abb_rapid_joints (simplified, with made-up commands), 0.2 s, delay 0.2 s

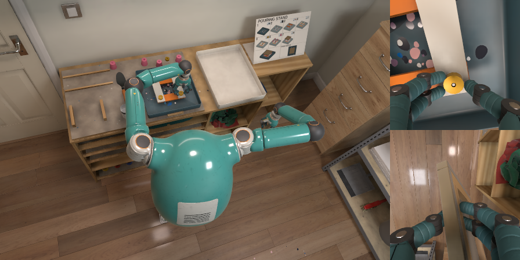R joints 106 119 -123 114 93 -51 -3, 302 -528 -14, 1 0 -100, 96 27 1, 8, tips 0 -13 144, 12 13 146, -12 11 146. L joints 108 32 -77 78 -89 87 -24, 528 -12 73, -1 0 -100, -6 -100 0, 25, tips 0 21 145, 12 -21 146, -12 -21 146. Torso joints 422. Base. Camera -428 199 1476, 44 -17 -88, -12 -98 13
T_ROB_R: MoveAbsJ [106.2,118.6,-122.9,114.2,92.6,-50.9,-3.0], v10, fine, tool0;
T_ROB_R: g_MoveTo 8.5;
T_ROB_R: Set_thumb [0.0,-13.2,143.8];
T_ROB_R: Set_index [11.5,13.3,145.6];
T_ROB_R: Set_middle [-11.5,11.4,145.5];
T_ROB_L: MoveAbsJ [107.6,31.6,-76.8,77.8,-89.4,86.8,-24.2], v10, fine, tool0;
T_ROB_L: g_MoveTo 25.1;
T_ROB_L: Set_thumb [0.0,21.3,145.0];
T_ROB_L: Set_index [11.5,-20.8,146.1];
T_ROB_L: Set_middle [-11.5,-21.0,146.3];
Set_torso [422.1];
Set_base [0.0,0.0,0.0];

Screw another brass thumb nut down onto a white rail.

T_ROB_R: MoveAbsJ [106.2,118.6,-122.8,114.3,92.4,-50.9,-2.8], v10, fine, tool0;
T_ROB_R: g_MoveTo 0.4;
T_ROB_R: Set_thumb [0.0,6.0,134.6];
T_ROB_R: Set_index [11.5,-2.9,139.3];
T_ROB_R: Set_middle [-11.5,-2.6,138.6];
T_ROB_L: MoveAbsJ [107.6,31.4,-76.7,77.3,-89.5,87.0,29.2], v10, fine, tool0;
T_ROB_L: g_MoveTo 27.0;
T_ROB_L: Set_thumb [0.0,22.2,145.0];
T_ROB_L: Set_index [11.5,-21.8,146.1];
T_ROB_L: Set_middle [-11.5,-21.2,146.2];
